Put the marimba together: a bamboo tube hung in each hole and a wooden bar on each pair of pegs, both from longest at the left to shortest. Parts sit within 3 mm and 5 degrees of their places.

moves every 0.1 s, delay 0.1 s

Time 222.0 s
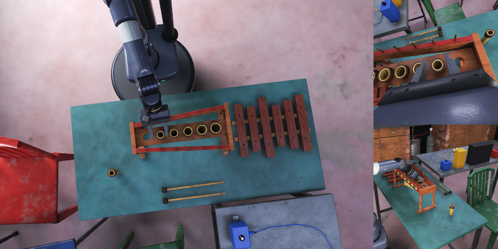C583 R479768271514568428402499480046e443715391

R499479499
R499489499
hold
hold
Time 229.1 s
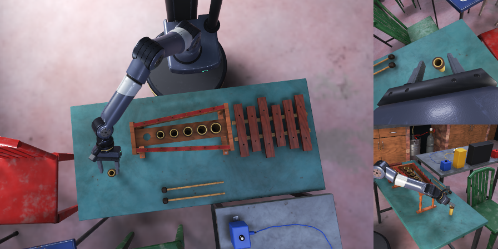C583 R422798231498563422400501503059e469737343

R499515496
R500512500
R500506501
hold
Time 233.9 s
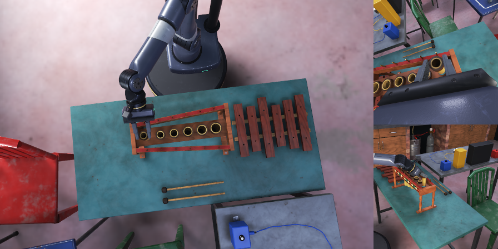C583 R464756268510561422401501489035e501714387

R500505501
R500506501
R499507501
R499508500
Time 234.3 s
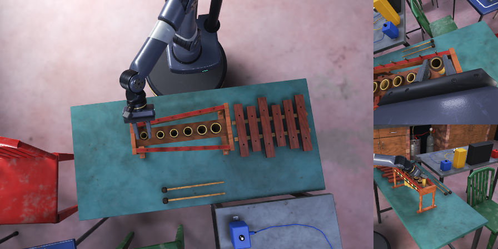C583 R464759268509561422401501489035e501714387

R500510500
R500519500
R500527500
R500528500
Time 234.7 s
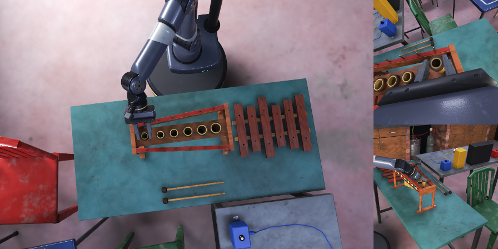C583 R464767268510561422401501489035e500714385

R500525501
R500517501
R500509501
R500504500
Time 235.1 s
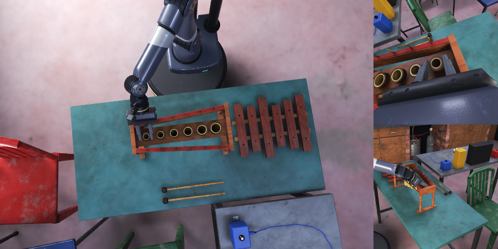C583 R464775268509561422401501489035e499714384

R500501500
hold
hold
R500499500500500500515
R500499500500500500508
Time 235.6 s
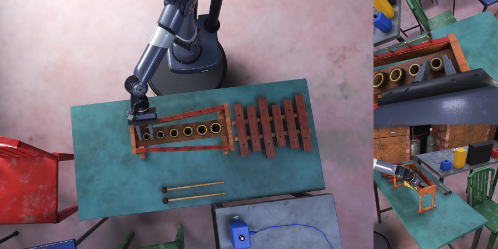C583 R464776268509561422401501489035e499714384

hold
hold
R500496501
R499488501
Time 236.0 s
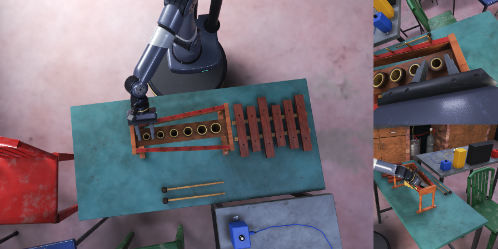C583 R464775268509562422401501489043e499714384

R502482501
R508482501
R520484503500500500503
R535487505
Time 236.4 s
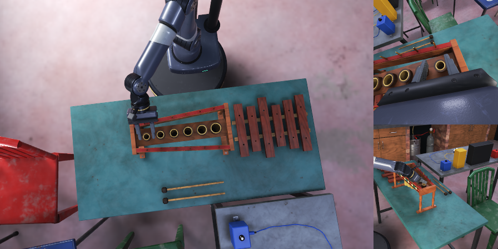C583 R467768268509561422401501489044e500714386

R546491507501500500500
R550495508
R551497508
R552499508501499500500
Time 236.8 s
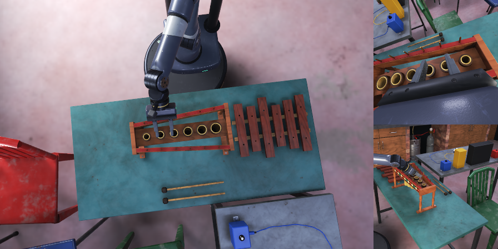C583 R487765271509562422401501489046e505714395

R552500508501499500503
R551500507
R551500507
R553500508
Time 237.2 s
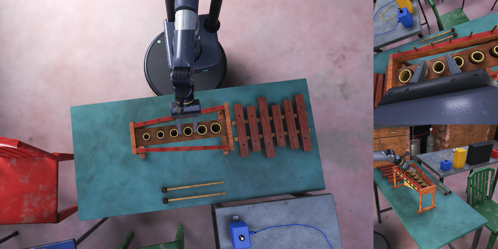C583 R510765275509563423401501489049e505714403

R553499508501499500500
R551500507
R550501507
R552501507
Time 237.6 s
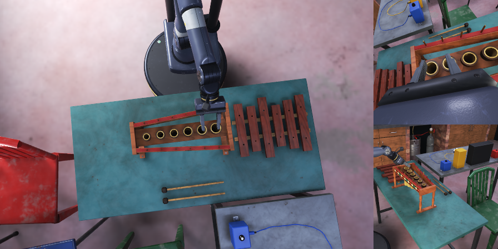C583 R532765279509564423401500488049e501714403

R552502508
R551503507
R552505507501499499500
R551508507
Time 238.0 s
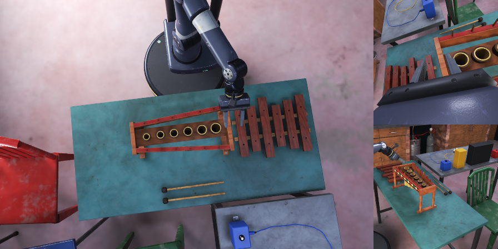C583 R558766282510564424401501488049e503714394

R549511508501500500500
R550514508
R548518507
R546522506501499500500
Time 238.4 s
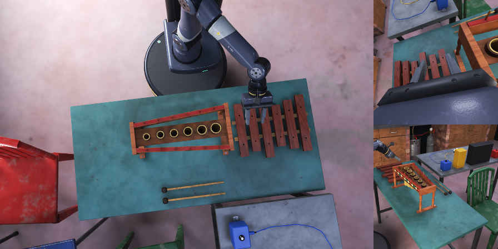C583 R578772286509565425401500488049e510714387

R542529506
R535535505
R528542505
R520546504
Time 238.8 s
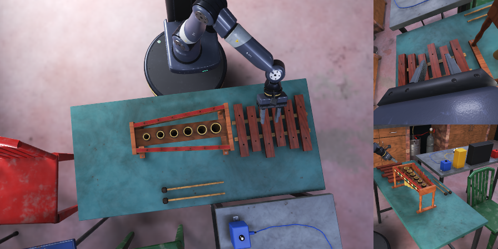C583 R596788288509566425401500488049e526718377

R513546503
R507543502
R503532501
R501520501
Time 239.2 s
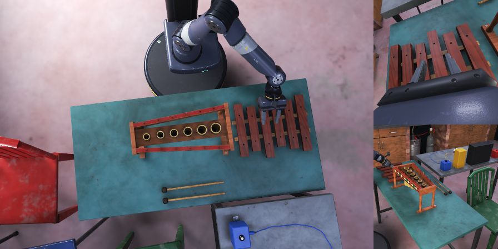C583 R601805289510566425401500487049e534721373

R499509501
R499505500
hold
hold
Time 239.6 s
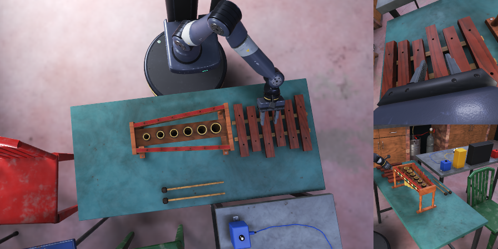C583 R601809289510566425401500487049e537723371

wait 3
R498499501
hold
R499499500
hold
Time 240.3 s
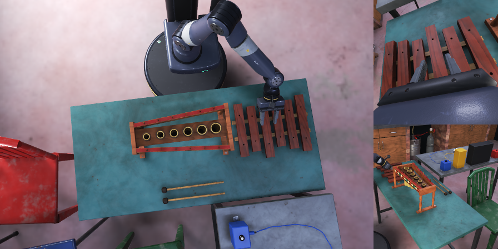C583 R601809289510566425401500487049e537723371

hold
R499505494
R500511488500500499500
R501515487
R500516491
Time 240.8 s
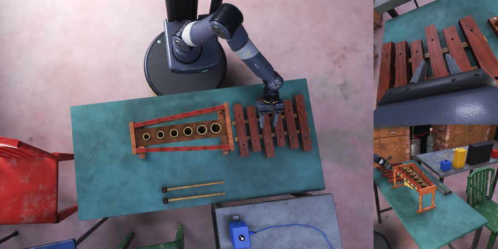C583 R601813286510566425401501487049e538724369

R499515496
R499512499
R500506500
hold
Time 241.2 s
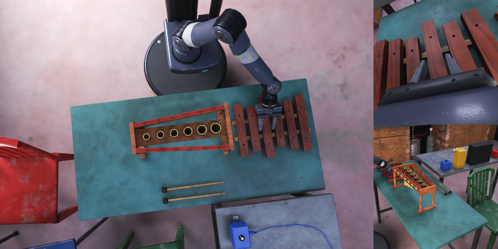C583 R601819284510566425401501487049e542726366

hold
R499499501500499500460
R499499501500500500460
R499499500500500500460
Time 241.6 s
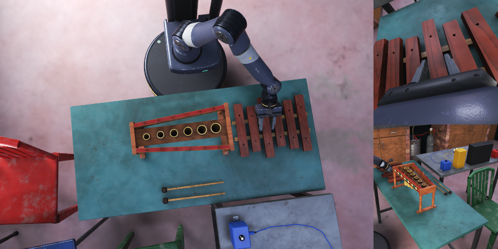C583 R601819284511566425401501487041e542727365

R499500500500500500490
R499500500500500500490
R499500500500500500490
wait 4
R499491500
R498482500
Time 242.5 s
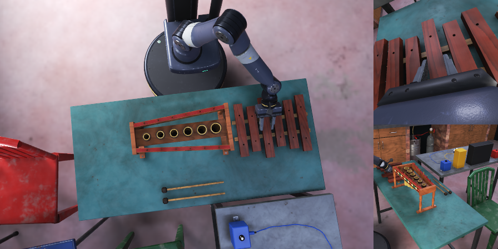C583 R601819284510566425401501487040e542727365

R495471500
R490464500
R480459499
R471456497
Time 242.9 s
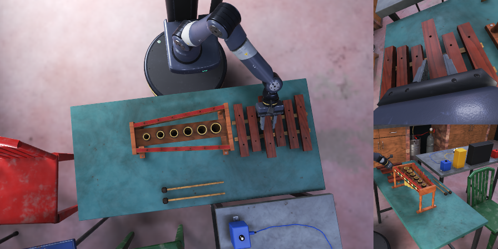C583 R598806284511566425401501487040e536723369

R465456497
R462457497
R462460497
R461461497
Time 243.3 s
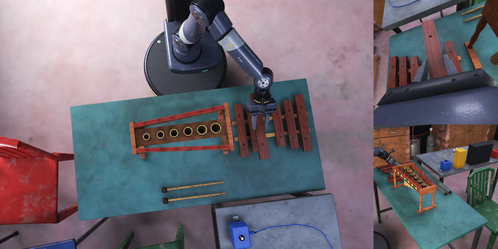C583 R581785282511566425401501487040e518716380

R460461497
R460461496
R459463496
R458465496
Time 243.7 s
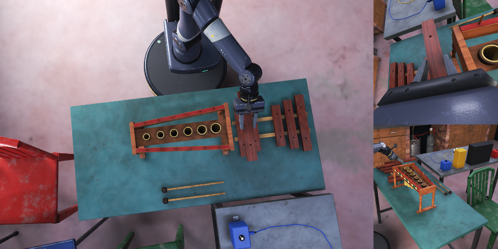C583 R566771280511566425401501486040e509714387

R456467496
R455473496
R457484497
R462494497
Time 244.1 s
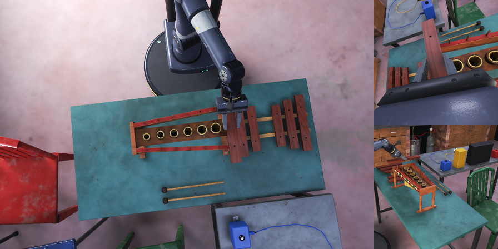C583 R547758279511566425401501486040e502714396

R472503498
R481509499
R491509499
R497508500
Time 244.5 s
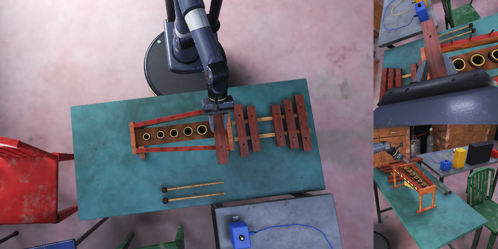C583 R536760278511565425401501487040e501714400

R500505500
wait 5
R500500500
hold
hold
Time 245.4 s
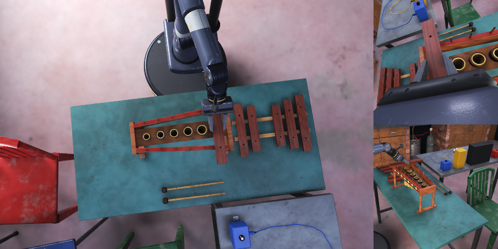C583 R536762277510565425401501487040e501714400

R499500501
hold
hold
R499501500
R499504500
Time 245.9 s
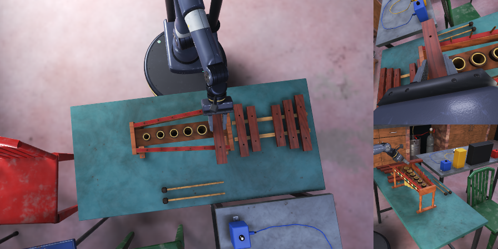C583 R536762278511565425401501487040e501714400

R499505500
R499504501
R499504501
R500504500
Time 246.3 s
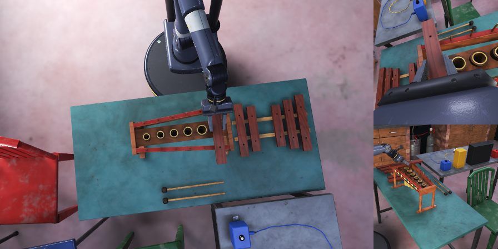C583 R536765278511565425401501487040e501714400

R500505500
R499505500
R499504500
R499504500
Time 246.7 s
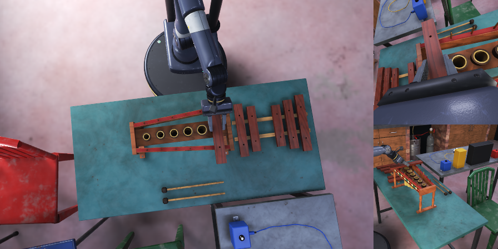C583 R536767278511565425401501487040e502714400

R500505501
R500505501
R499505500
R499504500
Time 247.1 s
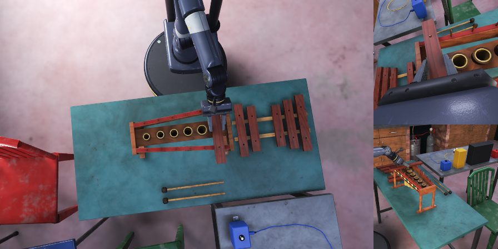C583 R536769278510565425401501487040e502714399

hold
hold
R500501500500500500514
R500501500500499500507
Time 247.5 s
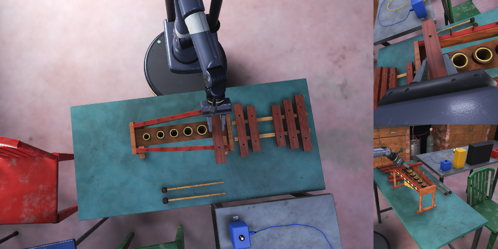C583 R536770278511565425401501487040e502714399

hold
hold
R499498500
R499491500
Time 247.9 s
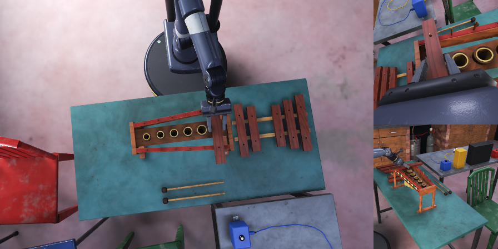C583 R536771278511565425401501486047e502714399

R500484500
R505479501
R513479503500501500503
R529484505
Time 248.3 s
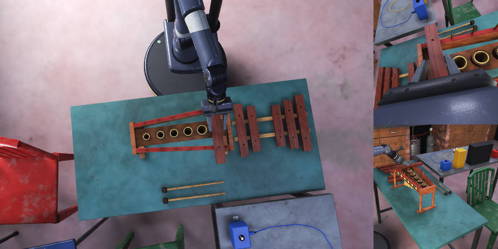C583 R537765278511565425401501486047e501714400

R542491506
R549499507
R552507507
R552514507
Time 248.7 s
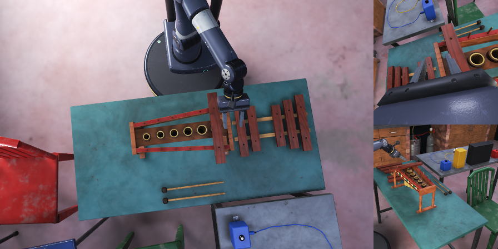C583 R554760281510565425401501487050e502714395

R551518508
R548521508
R548524508
R547527507
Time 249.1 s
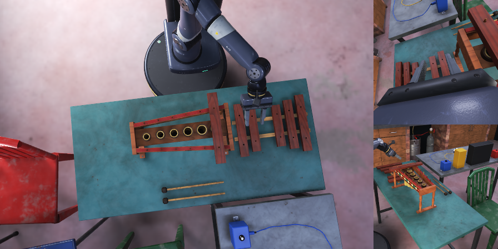C583 R579769285510565425401501487050e514715384

R547528507499499499500
R547528507
R546527508
R546528508
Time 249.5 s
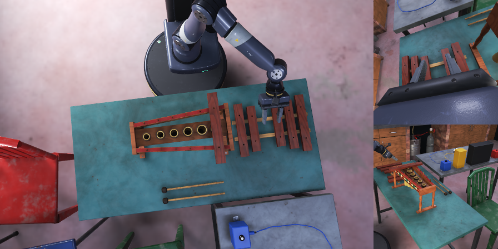C583 R597780287511565425401501487050e525717378

R545527507
R546527507
R545527507
R545527507
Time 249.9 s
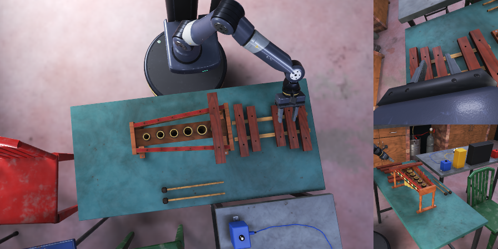C583 R620794291511565425401501487050e546727371

R545527507
R542525507
R536521506
R525515504
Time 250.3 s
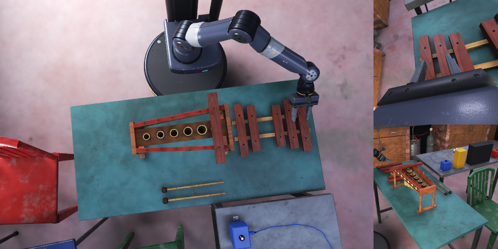C583 R639805294511565425401501487050e561738369

R514508503
R506502502499500500500
R502501501
hold
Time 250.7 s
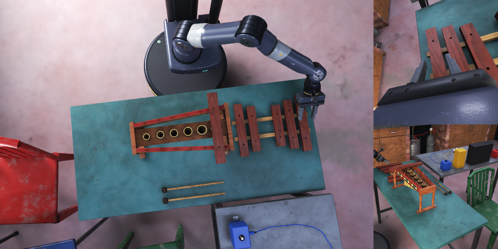C583 R645809295510565424401501487050e565741368

R500499500
hold
hold
R499505494
R500511488
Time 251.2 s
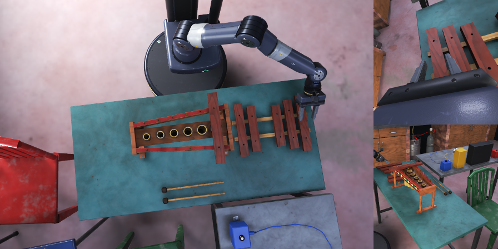C583 R646809295511564424401501487050e565742368

R500516488
R500516491
R500514496
R499512499
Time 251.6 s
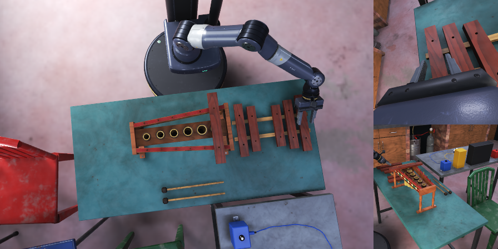C583 R646815291510565424401501487050e568745365

R499506500
hold
hold
R499499501500500499460
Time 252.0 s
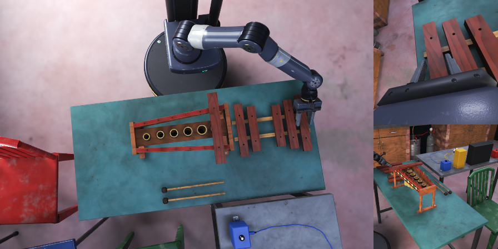C583 R646819290511564424401501487050e568747365

R499499501500500500460
R499499501500500500460
R499500500500500500490
R499500500500500500490
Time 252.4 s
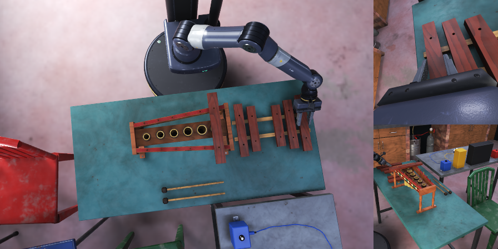C583 R646819290511564424401501487040e568747365

R499499500500500500490
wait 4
R499491500
R498482500
R494472500
R487466499
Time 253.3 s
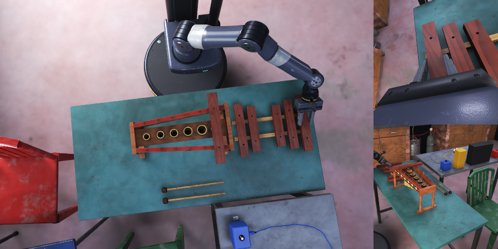C583 R645812290511564424401501487040e566744366

R474465498
R462465496
R454466495
R453471496
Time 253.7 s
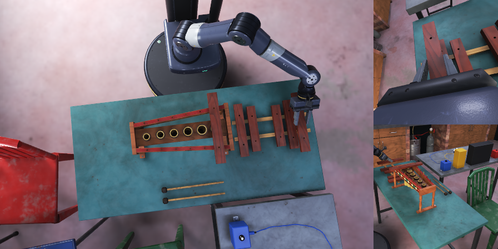C583 R630798288511564424401501486040e552731368

R452472496
R450472495
R450474495
R451475495
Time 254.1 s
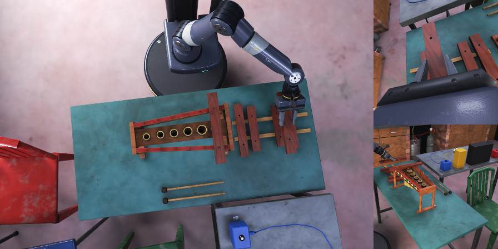C583 R612788286511564424401501486040e539723372

R450474495
R450474495
R451474495
R451474495
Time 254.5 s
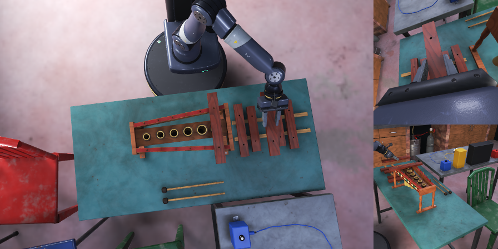C583 R591777284511564424401501486040e522717378

R449474495
R449475495
R449476495
R449477495
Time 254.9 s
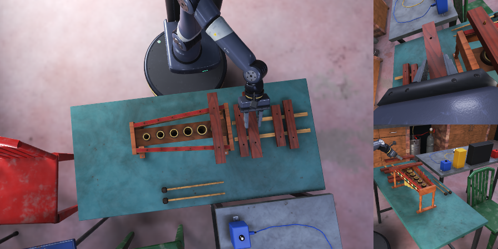C583 R566765281511564424401501486040e507714390

R448481495
R447484494
R445488494
R445493494
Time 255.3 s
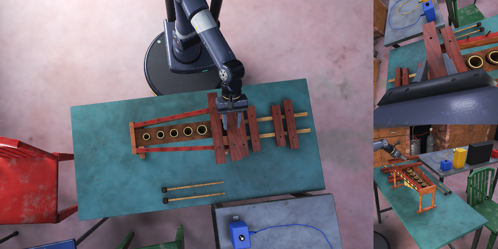C583 R547759278511564424401501486040e502714397

R447498495
R452502495
R466506497
R480508498
